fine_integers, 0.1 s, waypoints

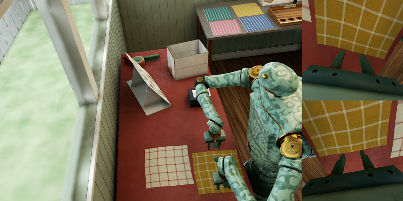R 340 -46 55, 0 -1 -100, 100 2 0, 46. L 338 201 51, -1 -1 -100, -100 -3 1, 47. Base. Camera 591 856 1353, 5 -72 -70, -99 3 -11
33975,-4582,5478,21943,22407,-85,4560,33839,20074,5082,22470,-21838,-8,4683,0,0,0

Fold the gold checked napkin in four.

33823,-4279,2967,22242,22181,-39,4560,33657,19331,2732,22130,-22121,-34,4683,-16,19,-1
